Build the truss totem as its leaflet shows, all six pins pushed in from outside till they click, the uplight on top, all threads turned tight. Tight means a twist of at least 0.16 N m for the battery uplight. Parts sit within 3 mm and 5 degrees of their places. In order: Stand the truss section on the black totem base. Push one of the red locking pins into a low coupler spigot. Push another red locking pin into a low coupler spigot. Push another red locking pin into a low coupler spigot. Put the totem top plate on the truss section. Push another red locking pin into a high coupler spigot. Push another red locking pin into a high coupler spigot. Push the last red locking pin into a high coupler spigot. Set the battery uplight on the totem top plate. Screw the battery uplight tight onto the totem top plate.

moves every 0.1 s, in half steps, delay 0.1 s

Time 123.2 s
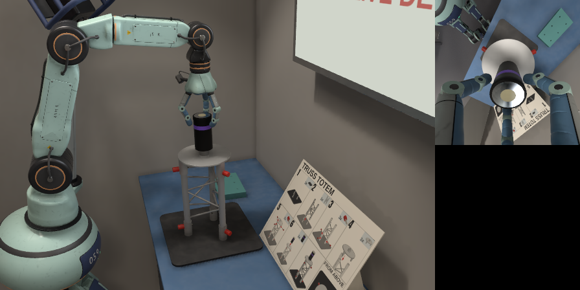C524 R486612551500600499591500542063t500460646i534520646m465520647e402547528

R500500500502382499500
R500500500500382500500
R500500500500380500500
R500500500501380502500
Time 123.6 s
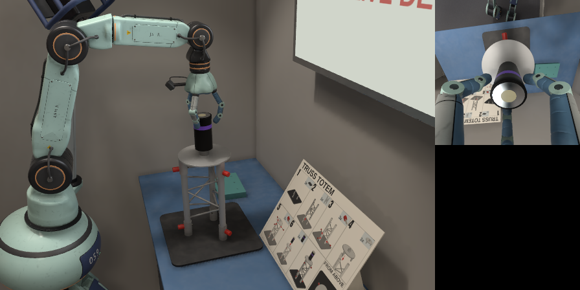C524 R486612551500600500526500597063t500460646i534520646m465520647e402547528

R500500500501380502500
R500500500500398500500t500505500i496498500m505498499
R500500500500446500500
Rt500505500i496498500m505498500
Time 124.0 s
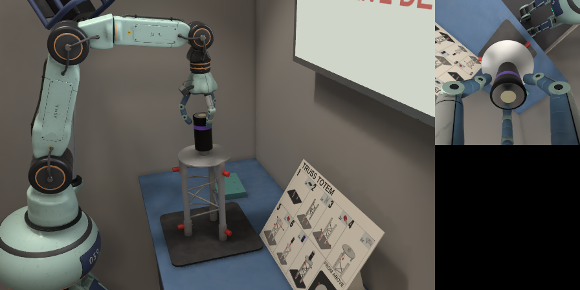C524 R486612551500600500445500584062t500461646i533520646m466519647e402547528

Rt500505500i497498500m500501500
Rt500505500i501500500m500501500
Rt500502499i497498499m504498499
Rt500505498i492495498m510494497
Rt500508497i487492496m514491496
R500500500500518500500m513493496
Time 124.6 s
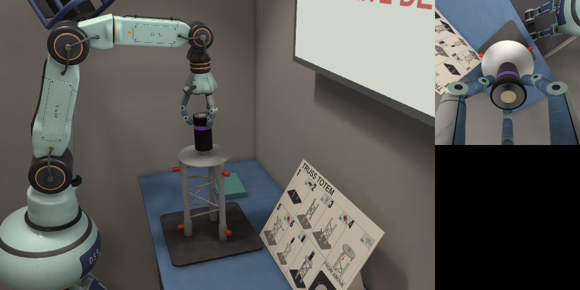C524 R486612551500600499439500579054t500467646i530518646m469518646e402547528

R500500500500562500500i488494497
R500500500499602498500
R500500500499618498500t500508498m511493497
R500500500500618500500
